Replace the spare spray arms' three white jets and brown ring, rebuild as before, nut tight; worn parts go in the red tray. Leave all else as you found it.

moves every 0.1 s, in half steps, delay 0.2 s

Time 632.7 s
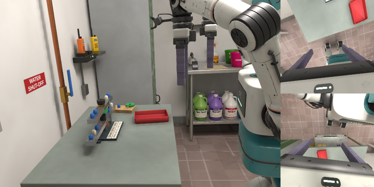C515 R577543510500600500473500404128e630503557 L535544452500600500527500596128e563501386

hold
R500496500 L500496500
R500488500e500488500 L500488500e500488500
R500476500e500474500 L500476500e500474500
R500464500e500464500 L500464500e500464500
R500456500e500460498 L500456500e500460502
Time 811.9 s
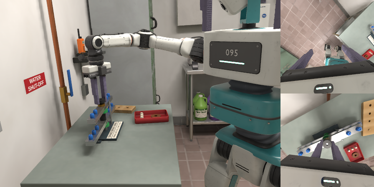C515 R451577504500600500570500571035e506512555 L548502372500600501428499570128e616464357

R500500498500610500500e500494498
R500500498500608500500
R498500498500608500500
R498500498500610500500
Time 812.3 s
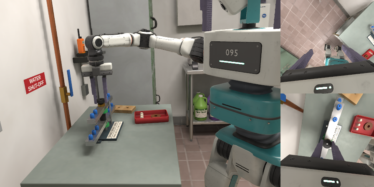C515 R452577505500600500600500495035e506512555 L548502372500600501428499570128e616464357

R498500498500610500500e499490496
R498500498500610500500
R498500498500610500500
R498500498500610500500
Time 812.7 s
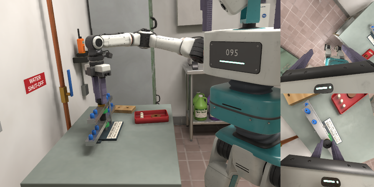C515 R452577504500600500564500423035e507511555 L548502372500600501428499570128e616464357

R496500499500610500500e499492496
R496500499500608500500
R496500499500608500500
R496500501500610500500
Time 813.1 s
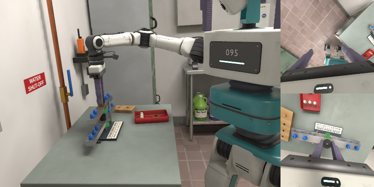C515 R452577504500600500486500401035e507510555 L548502372500600501428499570128e616464357

R496502501500610500500e500494498
R496502501500610500500
R496502501500610500500
R498502500500610500500e502494500
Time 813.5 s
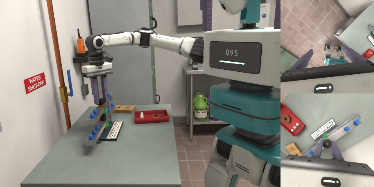C515 R452577504500600500417500444035e507510555 L548502372500600501428499570128e616464357

R498502500500610500500
R498500500500602500500
R498500500500564500500
hold
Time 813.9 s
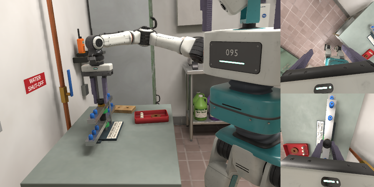C515 R451577504500600500403500524035e507509555 L548502372500600501428499570128e616464357

hold
R498500500500500500500
R498500500500500500515
hold
hold
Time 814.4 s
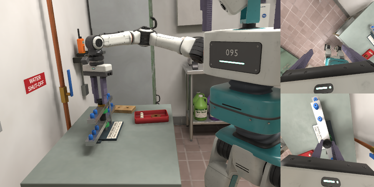C515 R451577504500600500413500550035e507509555 L548502372500600501428499570128e616464357

hold
R502502500500492500500
R502502500500454500500e500496498
R500500502500412500500
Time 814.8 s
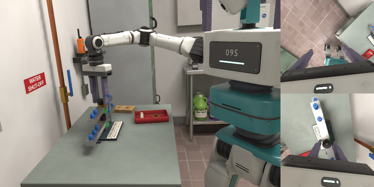C515 R451577504500600500413500550050e507509555 L548502372500600501428499570128e616464357

R500498500500394500500
R500500500500392500500
R500500500500390500500e498502498
R500500500500390500500
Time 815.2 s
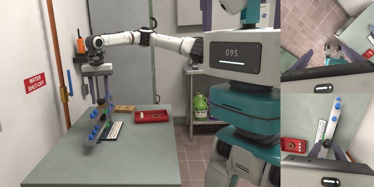C515 R451577504500600500401500487050e507509555 L548502372500600501428499570128e616465357

R500500500500390500500
R500500502502392500500e497500497
R500500500502392500500
R500500498500390500500
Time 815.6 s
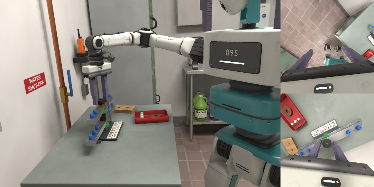C515 R451577504500600499443499418050e507510555 L548502372500600501428499570128e616464357

R500502500500390500500e500500500
R500500500500390500500
R500498500500390500500
R500500502500392500500
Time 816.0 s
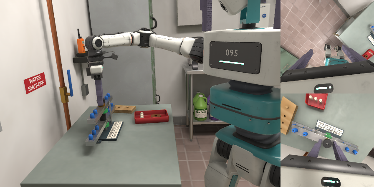C515 R451577504500600500523500403050e507511555 L548502372500600501428499570128e616465357

R500500500500392500500e500500500
R500500500500390500500
R500500500500390500500
R500500500500390500500e500500500
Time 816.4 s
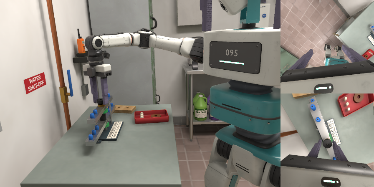C515 R451577504500600500587500451050e506511555 L548502372500600501428499570128e616464357

R500500500500390500500
R500500500500392500500
R500502500500392500500
R500500500500390502500e500498500
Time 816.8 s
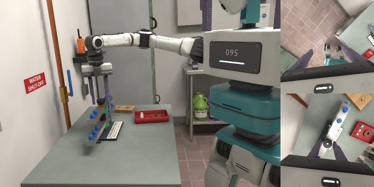C515 R451577504500600500595500533050e506512555 L548502372500600501428499570128e616464357

R500500500500390502500
R500498500500390500500
R500500500500392500500
R500500500500392500500e500500500
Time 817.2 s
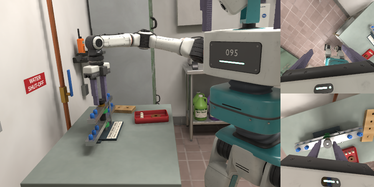C515 R451577504500600500539500592050e506512555 L548502372500600501428499570128e616464357

R500500500500390500500
R500500500500398500500
R500502500500438500500
R500500500500478500500
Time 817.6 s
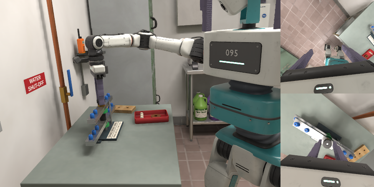C515 R451577504499600500459500591050e506513555 L548502372500600501428499570128e616465357

hold
R500500500500500500460
R500500500500502500460
R500500500500502500460
hold
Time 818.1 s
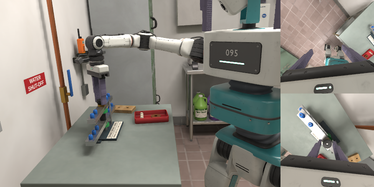C515 R451577504499600500442500582050e506514556 L548502372500600501428499570128e616465357

R500500500500500500460
R500500500500500500490
R500500500500506500490
R500500500500546500490e500492498
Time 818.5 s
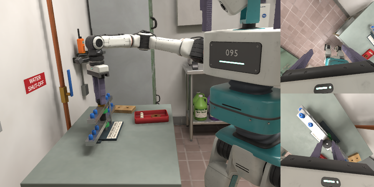C515 R451577504499600500443499582037e506514556 L548502372500600501428499570128e616465357

R500500500500588500500
R500500500500606500500
R500500500500608500500
R500500500500610500500e502494500
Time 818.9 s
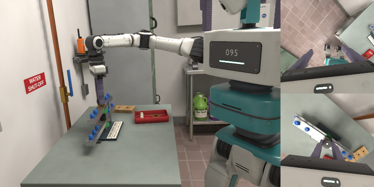C515 R451577504500600500474500597037e506513555 L548502372500600501428499570128e616464357

R500500500500610500500
R500500498500610500500
R500500498500610500500e502496502
R500500498500608500500
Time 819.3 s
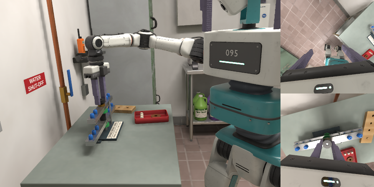C515 R451577504500600501554499584037e506512555 L548502372500600501428499570128e616465357

R500500498500608500500
R500500498500610502500e502496502
R500500498500610502500
R498500498500608500500
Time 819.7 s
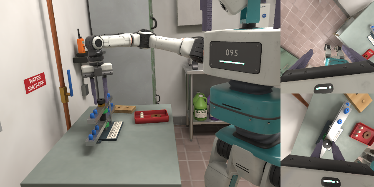C515 R452577504501600500599499516037e506512555 L548502372500600501428499570128e616464357

R498500498500608502500e500494498
R498500498500610502500
R498500498500610502500
R498500498500610502500e500494498
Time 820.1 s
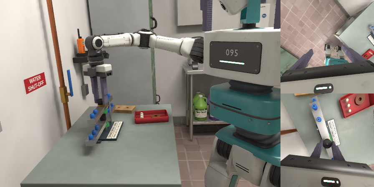C515 R452577504501600500579500438037e506511555 L548502372500600501428499570128e616464357

R498500498500610502500
R496500499500610500500
R496500499500608500500e502494500
R496500499502608502500
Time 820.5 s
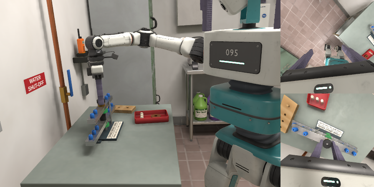C515 R452577504500600500506499400037e507511555 L548502372500600501428499570128e616464357

R496500501502610502500
R496500501500610500500
R498500500500610500500e500494498
R498500500502610500500
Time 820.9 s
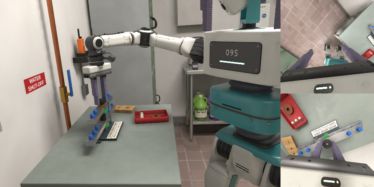C515 R452577504500600499431500428037e507510555 L548502372500600501428499570128e616465357

R498500500502610500500
R498500500500610500500e502492500
R498500500500602500500
R498500500500562500500
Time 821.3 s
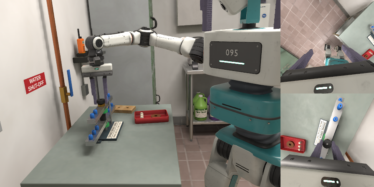C515 R452577504500600500400500503037e507509555 L548502372500600501428499570128e616464357

R498500500500522500500
hold
hold
R498500500500498500512
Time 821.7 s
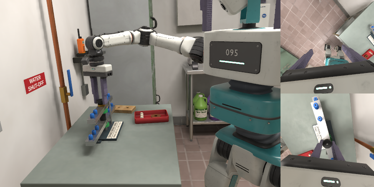C515 R451577504500600500414500550037e507508555 L548502372500600501428499570128e616464357

hold
hold
hold
R502500502500492500500
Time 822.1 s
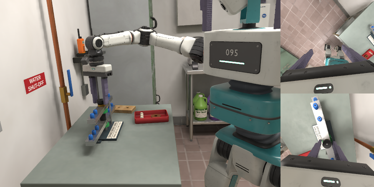C515 R451577504500600500414500550049e507508555 L548502372500600501428499570128e616464357

R502500500500454500500
R500500500500412500500
R500500500500394500500e500500500
R500502500500392500500
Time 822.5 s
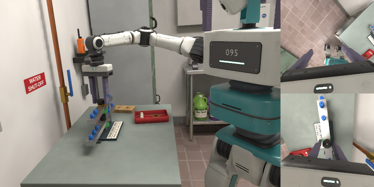C515 R451577504500600500404500528049e507509555 L548502372500600501428499570128e616464357

R500500500500390500500
R500500502502390500500
R500500500500392500500e500498498
R500500500500392500500
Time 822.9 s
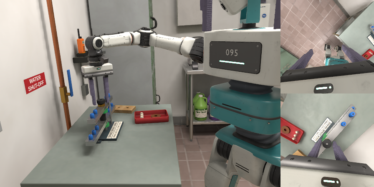C515 R451577504500600500415500448049e507510555 L548502372500600501428499570128e616464357

R500498498500390500500
R500500500500390500500
R500502502500390500500e500498500
R500500500500390500500
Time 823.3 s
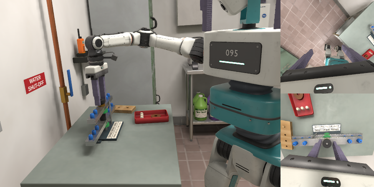C515 R451577504500600499482499402049e507510555 L548502372500600501428499570128e616465357

R500498498500390500500
R500500500502392500500
R500502500500392502500
R500500500500390500500e500500500
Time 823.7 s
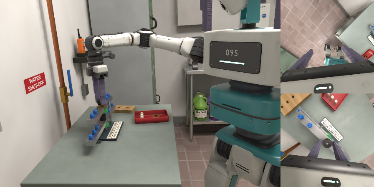C515 R451577504501600500561499420049e506511555 L548502372500600501428499570128e616464357

R500500502500390500500
R500500500500390500500
R500502500500390500500e500500500
R500500500500392500500
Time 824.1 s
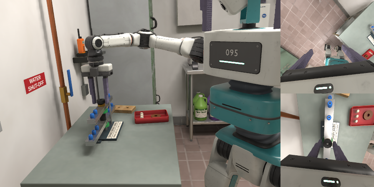C515 R451577504500600500600500491049e506512555 L548502372500600501428499570128e616464357

R500498500500392500500
R500500500500390500500
R500500500500390500500e502498502
R500500500500392500500
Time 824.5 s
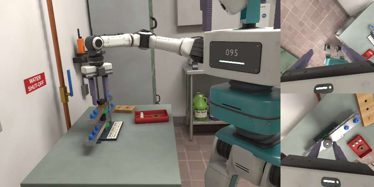C515 R451577504500600500573500568049e506513555 L548502372500600501428499570128e616464357

R500500500500392500500
R500500500500390500500
R500500500500390500500e500498500
R500500500500398500500
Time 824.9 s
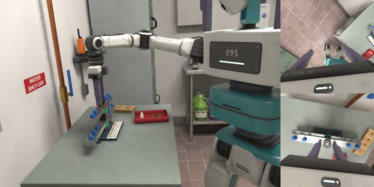C515 R451577504500600501499499600049e506513555 L548502372500600501428499570128e616465357

R500500498498436500500
hold
R500500500500498500500
R500498500500500500460
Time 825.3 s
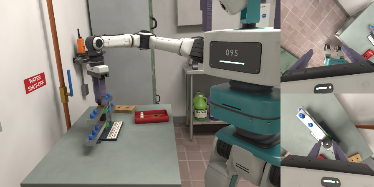C515 R451578504500600500443500582049e506513555 L548502372500600501428499570128e616464357

R500498500500500500460
R500500500500502500460
hold
R500500500500500500460
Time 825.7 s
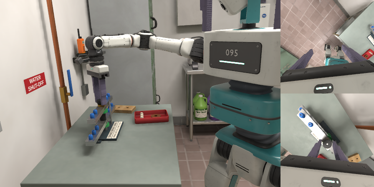C515 R451577504500600500443500582049e506513556 L548502372500600501428499570128e616464357

R500500500500500500490
R500500500500508500490
R500500500500546500490
R500500500500588500500
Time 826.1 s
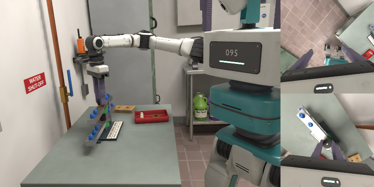C515 R451577504500600500444500583036e506513556 L548502372500600501428499570128e616464357

R500500500500606500500e500494498
R500500500500608500500
R500500500500608500500
R500500500500610500500e500494498
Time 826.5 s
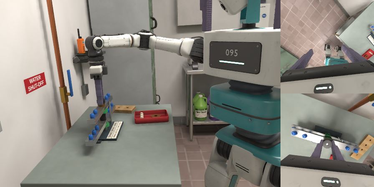C515 R451577504500600500505500600036e506513555 L548502372500600501428499570128e616464357

R500500498500610500500
R500500498500610500500
R500500498500610500500
R500500498500610500500e500494498
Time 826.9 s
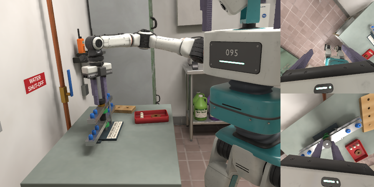C515 R451577504500600500577500563035e506512555 L548502372500600501428499570128e616464357

R500500500500486500500
hold
hold
hold
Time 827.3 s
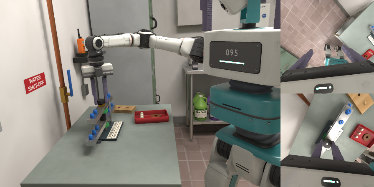C515 R452577504500600500592500539035e506512555 L548502372500600501428499570128e616464357

hold
R500500500500516500500
R500500500500536500500
R498500500500534500500
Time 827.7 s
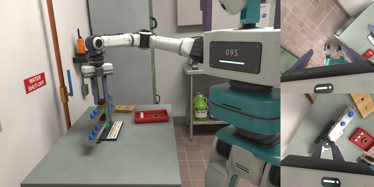C515 R452577504500600500591500541035e506513555 L548502372500600501428499570128e616464357

hold
hold
R500500500500510500525
hold
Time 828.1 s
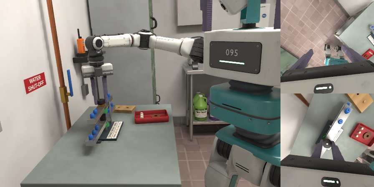C515 R452577504500600500596500529035e506513555 L548502372500600501428499570128e616464357

hold
hold
hold
hold
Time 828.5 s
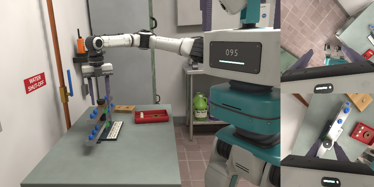C515 R451577504500600500597500526060e506513555 L548502372500600501428499570128e616464357

hold
hold
R500486500
R500468502
R511450504
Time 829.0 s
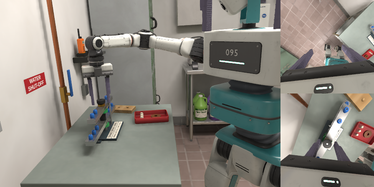C515 R452577504500600500597500524060e506513555 L548502372500600501428499570128e616464357

R525440511500500500540
R548444522
R568452530
R579464534
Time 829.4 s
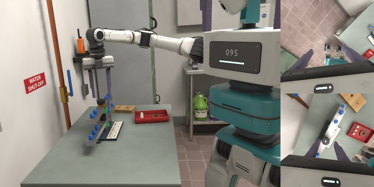C515 R454568506500600500597500524060e508511557 L548502372500600501428499570128e616464357

R582472535
R580482535
R575490532
R557500524
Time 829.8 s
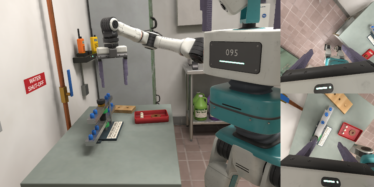C515 R470559513499600500597501524100e517515567 L548502372500600501428499570128e616464357

R536508514
R518508506
hold
hold
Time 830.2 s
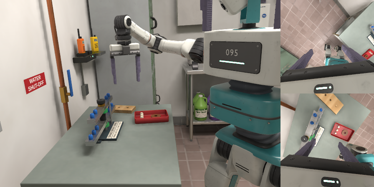C515 R483558518499600500597501524100e524521573 L548502372500600501428499570128e616464357

hold
hold
hold
hold
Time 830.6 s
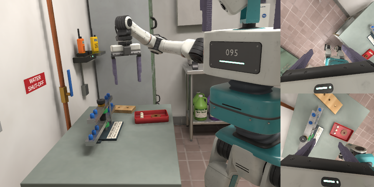C515 R483559518500600500597500524100e524521574 L548502372500600501428499570128e616464357

hold
hold
hold
hold
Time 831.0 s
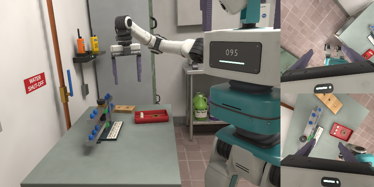C515 R483559518500600500597500524100e524521574 L548502372500600501428499570128e616464357

hold
hold
hold
hold
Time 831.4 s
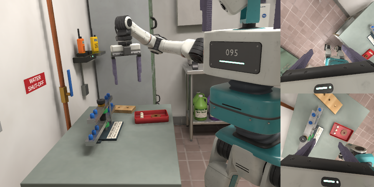C515 R483559518500600500597500524100e524521574 L548502372500600501428499570128e616464357

done
